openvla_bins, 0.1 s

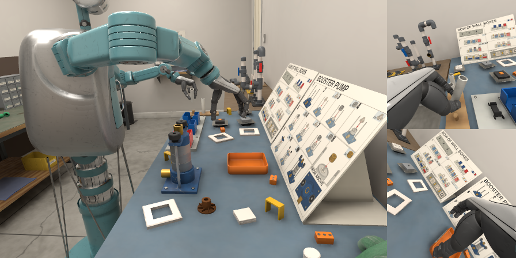R 116 -47 844, 7 95 31, 97 -14 19, 85, tips 15 -3 124, 21 97 125, 4 96 125. L -8 -178 1406, 26 95 -15, -95 23 -20, 6, tips 15 -32 124, 15 -61 125, 7 -44 64. Base. Camera 382, -7 -95 -31

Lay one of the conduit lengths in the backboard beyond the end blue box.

128 128 128 128 128 128 226 128 128 128 128 128 128 128 128 128 128 128 122 142 130 131 0 128 128 128 128 128 128 128 128 128 128 128 128
